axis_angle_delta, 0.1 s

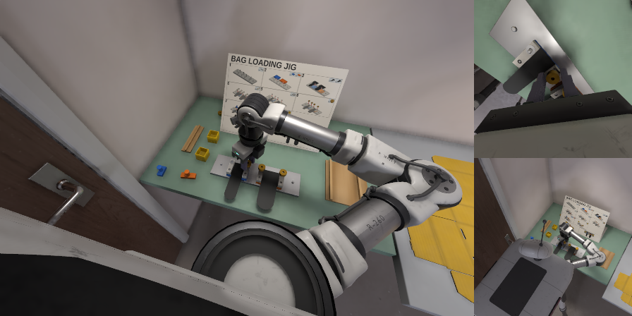R 582 78 878, -1 1 -100, 88 -47 -1, 30. Base. Camera 241 20 1375, 57 16 -81, 27 -96 0

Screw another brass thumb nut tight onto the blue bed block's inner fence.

position: 0.0 0.0 0.0; gripper: 0.0
base: 0.0 0.0 0.0
